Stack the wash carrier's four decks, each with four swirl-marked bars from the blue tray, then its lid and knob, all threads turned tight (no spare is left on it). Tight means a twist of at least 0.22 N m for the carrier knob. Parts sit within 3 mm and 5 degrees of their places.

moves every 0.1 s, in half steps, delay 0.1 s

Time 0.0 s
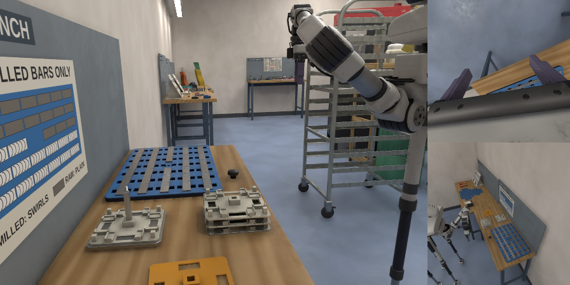C514 R578516535500600499483499402110e574490450

hold
B504502500
B513507500
B526513500
B539519500
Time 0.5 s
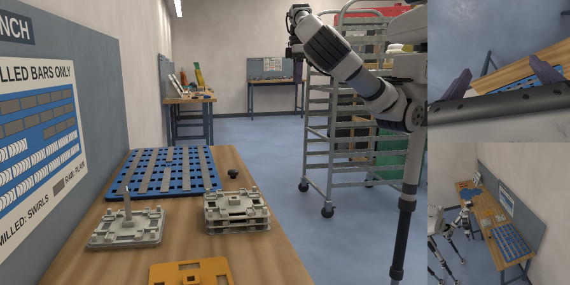C514 R575516534500600499483499402110e571490450

B549524501
B554527501
B556528501
B554527500
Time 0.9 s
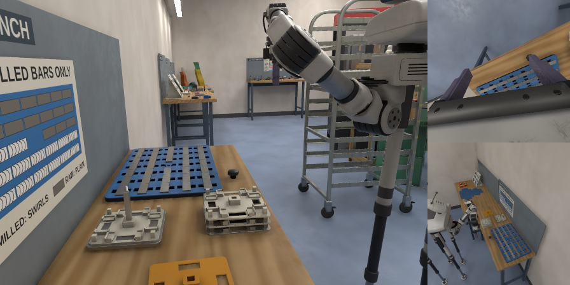C514 R553516527500600499483499401110e551490444

B548524500
B539520500
B528514501
B514507500
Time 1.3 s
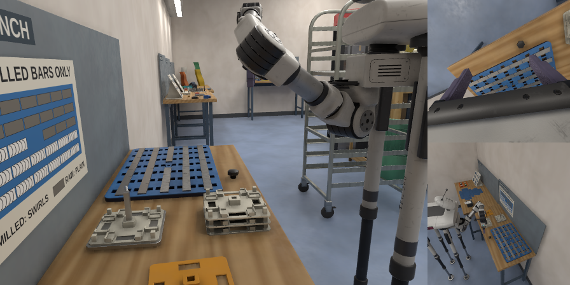C514 R532517521501600499483500401110e529490437

hold
hold
hold
hold
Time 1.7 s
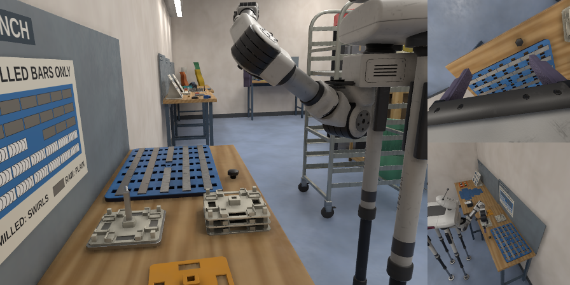C514 R531516520500600499483499401110e526490436

hold
hold
hold
hold
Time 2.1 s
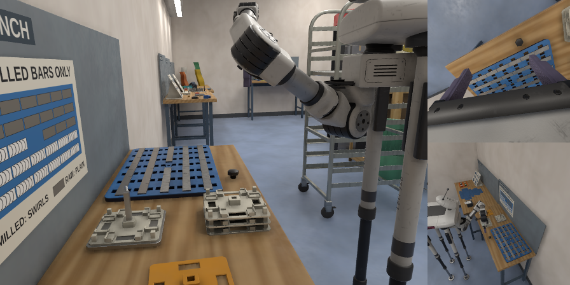C514 R530516520500600499483499401110e526490436

R492514488500488500460
R484526477500476500460
R475536469500466500460
R472540466500462500500
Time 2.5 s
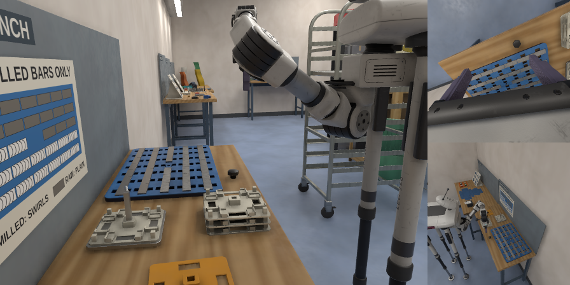C514 R528520517500600499494499400110e526491433

R472544464500460500460
R470544462500460500460
R470544462500460500460
R472544462500460500462e526506460
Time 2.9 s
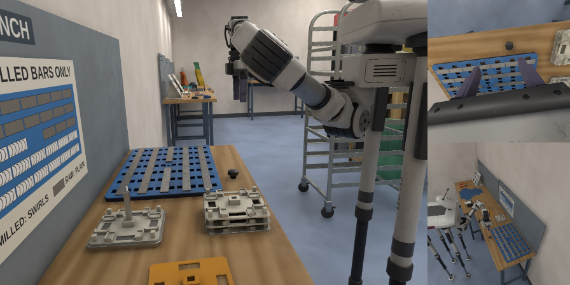C514 R522529509501600499523499403070e530493424

R472544464500460500500e519514463
R472542462500458500500e504536466
R470544464502458500500e502540468
R470544464500460502500
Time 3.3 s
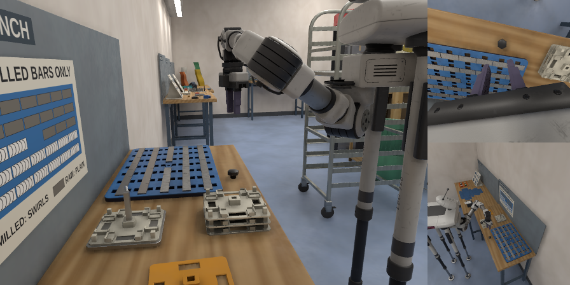C514 R516538502501600500551499414032e533498416

R472544464500460502500
R474544465500460500500
R472544464500460500500
R472544464500460500500
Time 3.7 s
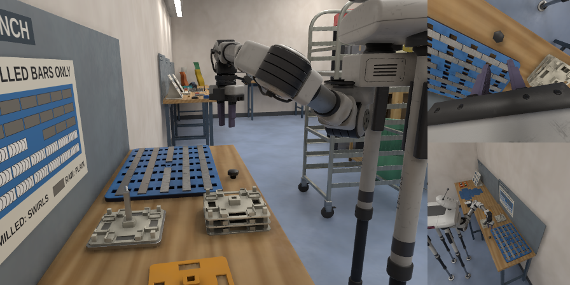C514 R510548494501600500574499432032e536502409

R472544464500460500500
R472546464500460500500
R472546464500460500500
R474546467500460500500
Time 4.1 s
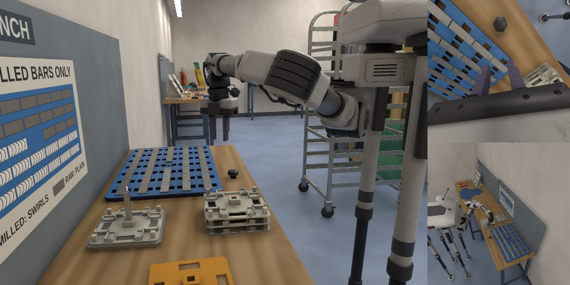C514 R504558487501600500590499457032e540504405

R474546465500460502500
R474546467500460502500
R474548467502460500500
R475548469500460500500
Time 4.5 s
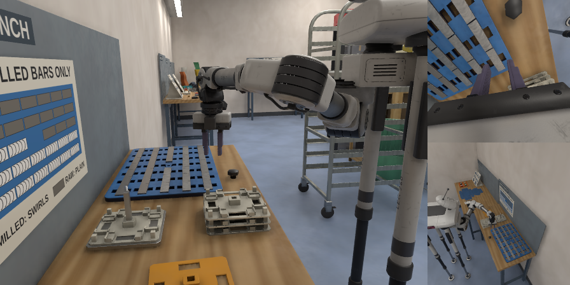C514 R498567479500600500599500485032e543506401

R478546474500464500500
R485538481500470502500
R492524490500482502500
hold
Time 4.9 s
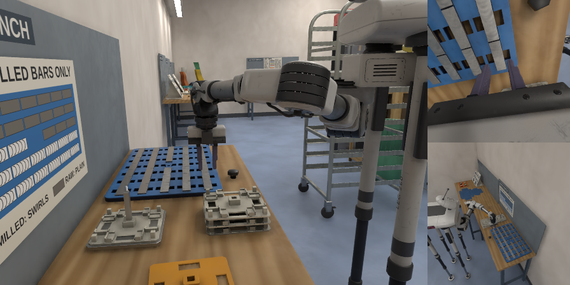C514 R495576474500600500600500509032e544509399

hold
hold
R500514498
R498528498
R498536498500500498500
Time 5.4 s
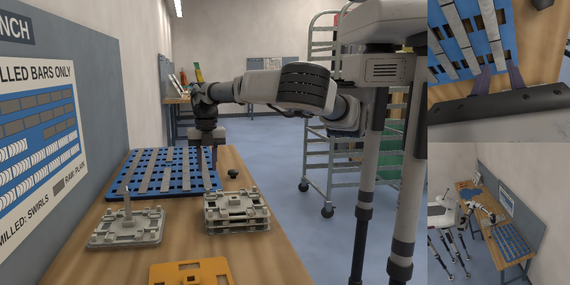C514 R494578474500600500600500510032e544510399

R500534500
R500534500
R500534500
R500532498
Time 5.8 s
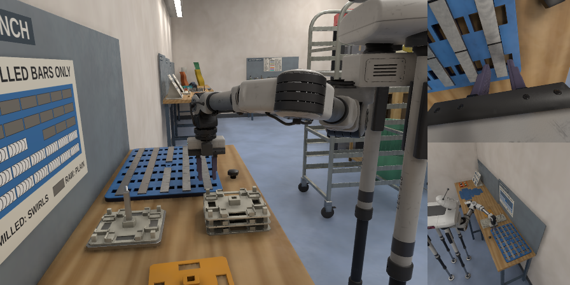C514 R494585474501600500600499510032e542513399

R500526500
R500514500
hold
R500500500
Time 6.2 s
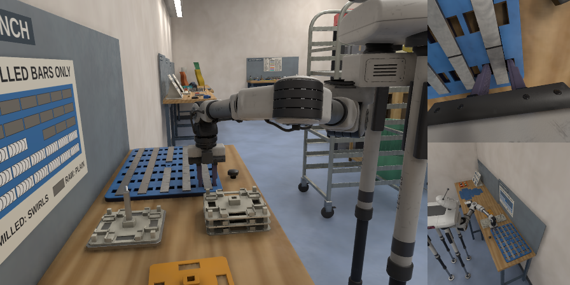C514 R494591474501600500600499510032e541516399

hold
R500500500500502500484
R500500500
R500500500500500500500
hold
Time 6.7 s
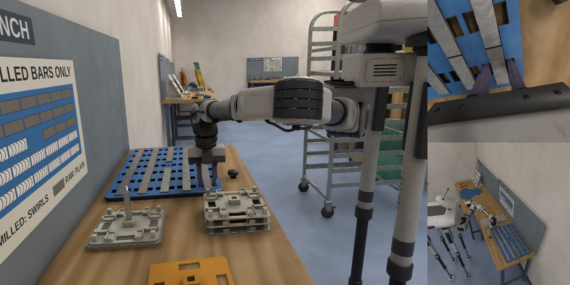C514 R494591474500600500600500509032e541516398

hold
hold
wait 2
R500486500
R498472498500498500500
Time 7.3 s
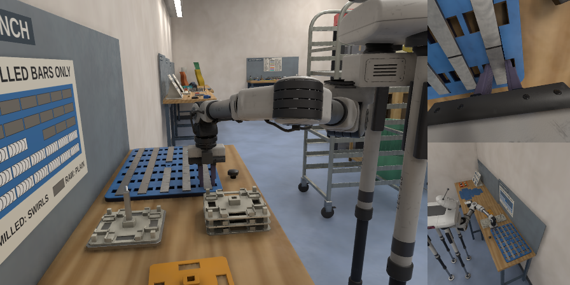C514 R494591474501600500600500509024e541516399

R488462490500484500500
R478462478498470500500
R467466468498462502500
R464472463498460502500
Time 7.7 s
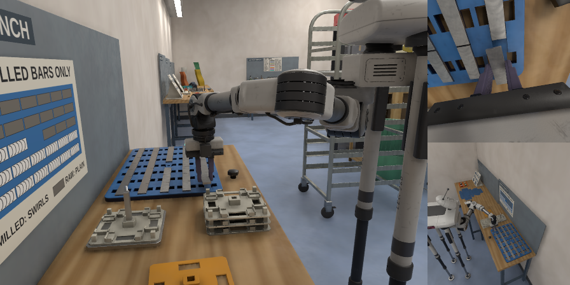C514 R492584472500600499598500520024e543512399

R460478462498460502500
R459482460498462502500
R459486460498462502500
R459486460500460502500
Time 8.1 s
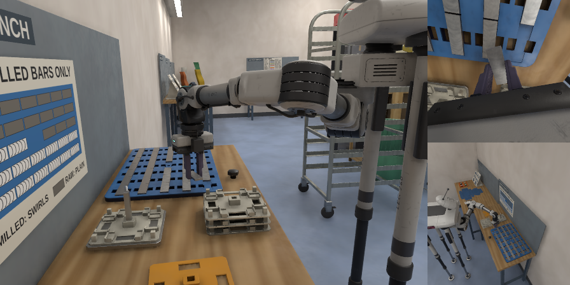C514 R484579464500600498588501547024e544509399

R459486460500460502500
R459488458498462502500
R457490458498462502500e492516501
R457490460498460502500e490524498
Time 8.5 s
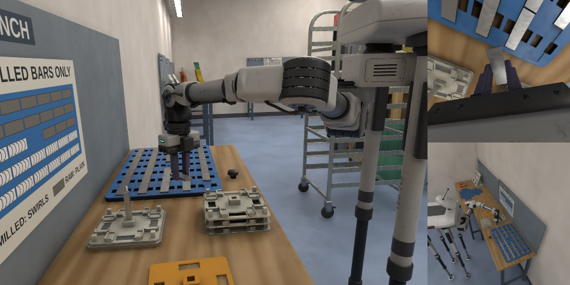C514 R475576455500600497571503570024e544507399

R457492458498460502500e489516502
R459492460498462502500
R459496458498462502500
R457496460498462502500
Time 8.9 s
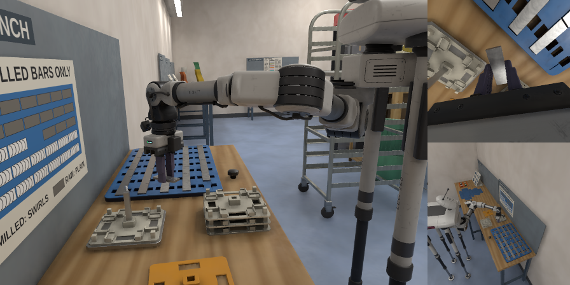C514 R466574446500600495549504587024e542510400

R457498458498460502500
R459498458497460504500
R459500458497462504500
R459504460500462502500
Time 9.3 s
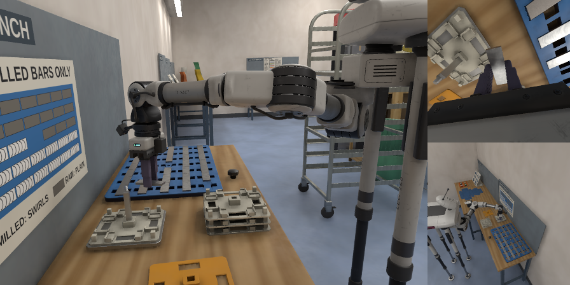C514 R457574438500600493522506597024e539511403

R464512465500464502500
R472518473498470502500
R484512485498482502500
hold
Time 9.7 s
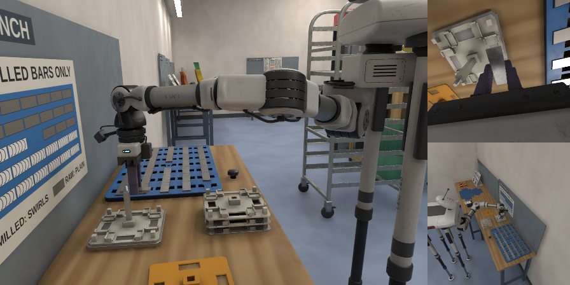C514 R449576430500600493496507600024e535513405

hold
hold
R497516495
R497534493498500500500
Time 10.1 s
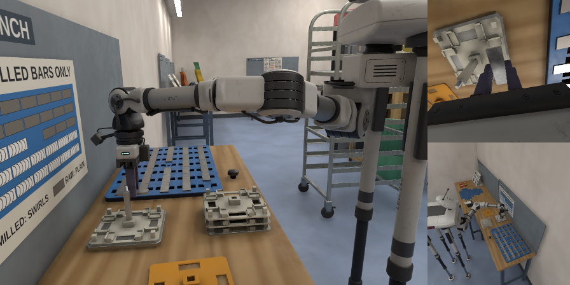C514 R449576430500600492493508599024e534513406

R497544495
R498542498498500500500
R498534498
R500526500
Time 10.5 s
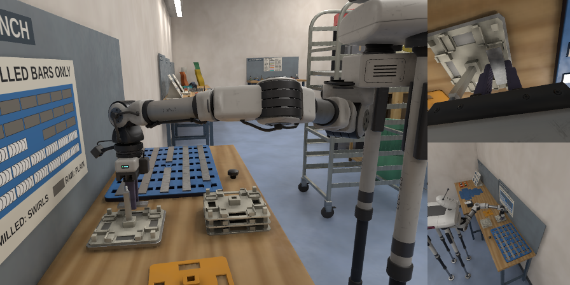C514 R448585428501600491493509599024e533516405

R500516500
R500510500
hold
R500502500
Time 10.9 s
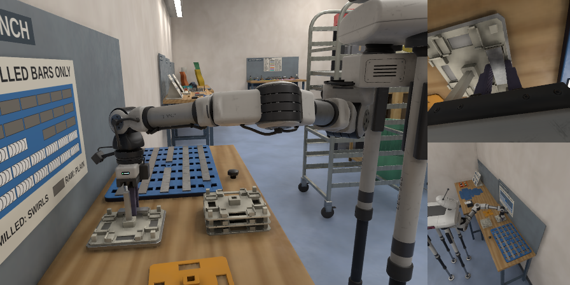C514 R448588429501600491493509599024e533518405

hold
hold
R500500500500500500510
R500500500500500500508
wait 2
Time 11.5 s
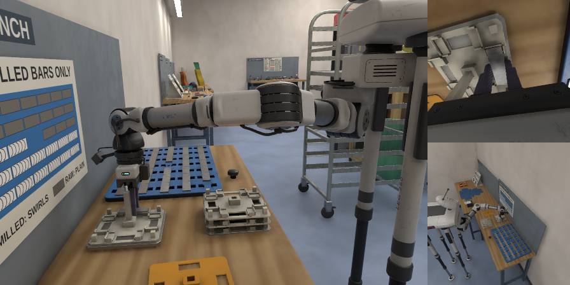C514 R448588429501600491494509599025e533519405

hold
hold
R500492500
R500482500
R500468500
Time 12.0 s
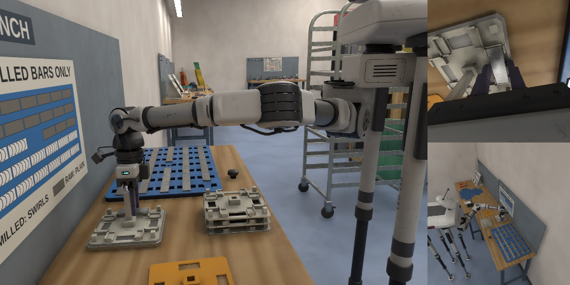C514 R448587429501600491494509599032e533518405

R502460500500502500500
R508460512500516498500
R514466523502530498500
R521476532502538498500
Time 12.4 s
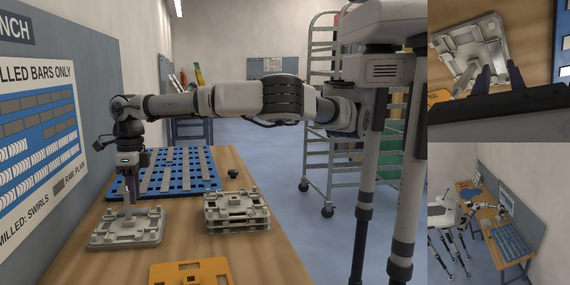C514 R449580430501600491501509600032e534515406

R526486537502538498500
R527492540502538498500
R527496540502538498500
R527498542502540498500
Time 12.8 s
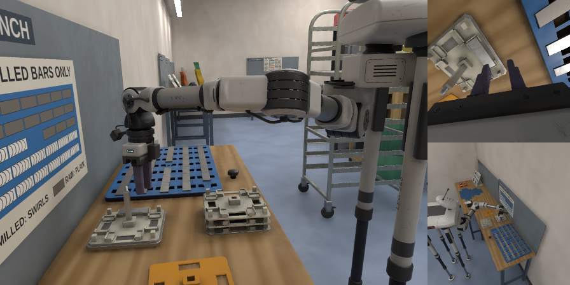C514 R454577438499600493528507596032e536512404

R527500542500540498500
R527500542500538498500
R527500540502538498500
R527502540502538498500
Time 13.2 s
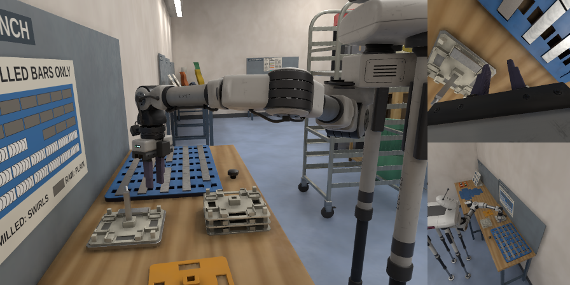C514 R460577447499600494554506584032e538512403

R527504540502538498500
R527504542503538496500
R527506542503538496500
R527508542502538498500
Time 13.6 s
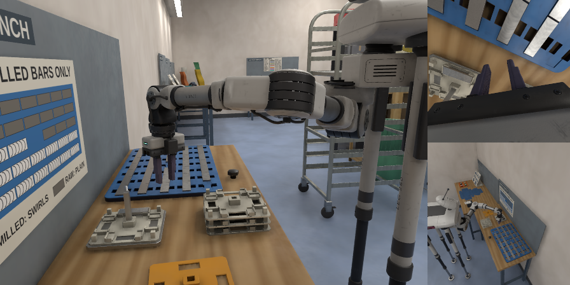C514 R466577455499600496576503565032e538513402

R527508540502538498500
R527508540502538498500
R527510540502538498500
R527514540502540498500
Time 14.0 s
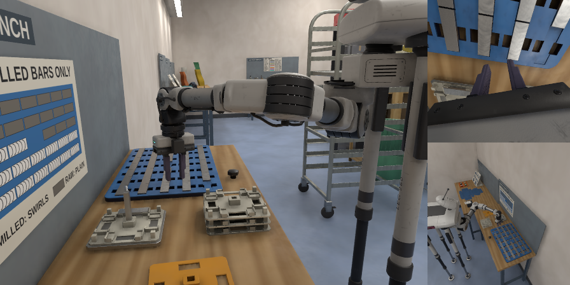C514 R472579463499600498591502542032e538514402

R526516537502538498500
R522522535502538498500
R517524528502534498500
R511518516500522498500
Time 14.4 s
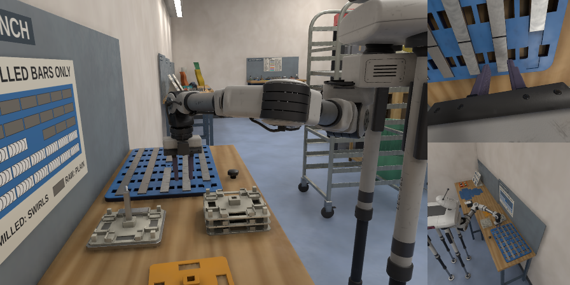C514 R477583471500600499599500515032e536517403

hold
hold
hold
R500512500
R500524500
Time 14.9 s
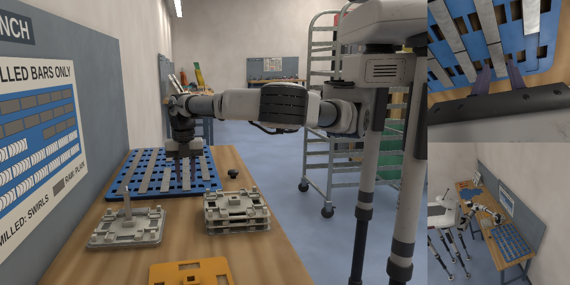C514 R478585472501600499600499509032e535518403

R500528500
R498526500
R500516502
hold
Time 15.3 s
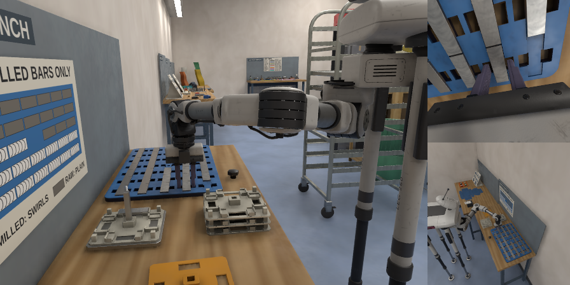C514 R478590472501600499600499509032e534521403

R500500500
hold
R500500500500500500484
R500500500
hold
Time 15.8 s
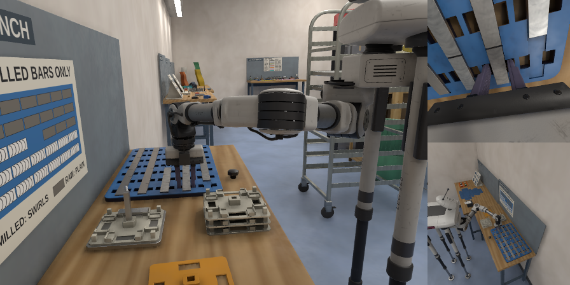C514 R478591472501600499600499509032e534521403

hold
hold
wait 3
R500486500
R498472498
